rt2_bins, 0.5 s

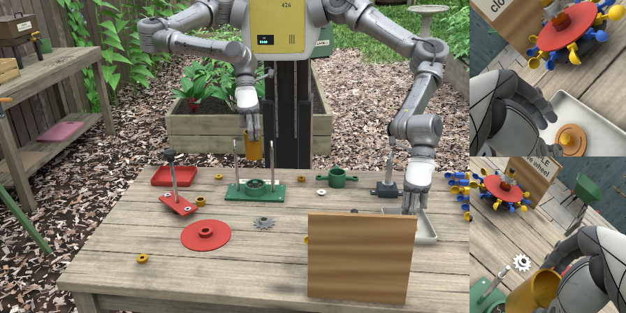R 597 4 227, 0 0 -100, 97 26 0, 47, tips 13 19 134, 26 81 135, 7 83 136, -11 46 60. L 713 476 64, 0 4 -100, -99 17 0, 27, tips 15 -29 134, 26 -73 135, 7 -73 135, -11 -44 72. Base. Camera 1781 307 754, -86 -27 -44, -26 96 -7

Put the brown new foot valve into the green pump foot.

0 128 127 128 128 128 128 176 128 128 128 128 128 128 128 128 128 128 128 128 128 127 128 128 128 128 188 128 128 128 128 128 128 128 128 128 128 128 128 128 128 128
